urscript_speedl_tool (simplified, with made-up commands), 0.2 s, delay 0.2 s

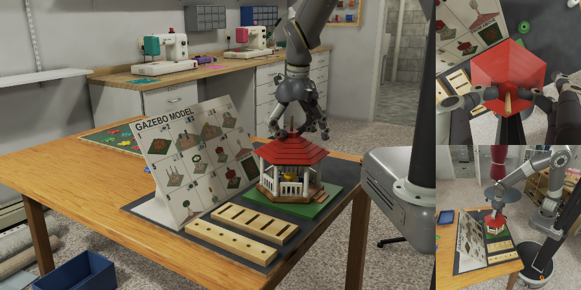R 199 330 1015, -4 99 12, 93 0 37, 30, tips 0 -29 157, 30 95 176, 0 25 160, -30 95 176. Base. Camera 527, -1 33 94, 100 4 0

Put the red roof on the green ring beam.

speedl(in_tool([0.000, 0.000, 0.000, 0.00, 0.00, 0.00]), a=5)
rq_move(188)
set_thumb([0.000, -0.017, 0.001])
set_index([0.000, 0.000, 0.000])
set_middle([0.000, 0.015, 0.002])
set_ring([0.000, 0.000, 0.000])
set_base([0.000, 0.000, 0.00])
